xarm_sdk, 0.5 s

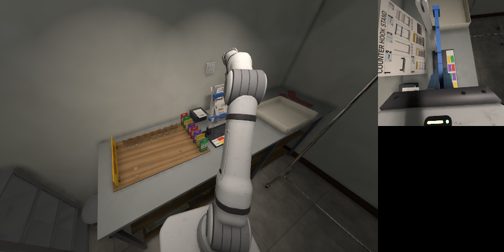R 658 -349 363, 12 -48 -87, -97 -24 0, 10. Base. Head -14 41. Camera 5 129 715, 73 -18 -66, -24 -97 0
arm.set_servo_cartesian([658.1, -349.3, 363.1, 179.9, -29.8, -76.2])
arm.set_gripper_position(75)
base.move(0.0, 0.0, 0.0)
head.move(-14.2, 41.3)

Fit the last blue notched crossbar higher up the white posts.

arm.set_servo_cartesian([664.5, -346.8, 362.6, 180.1, -29.8, -76.4])
arm.set_gripper_position(0)
base.move(0.2, 0.0, 0.0)
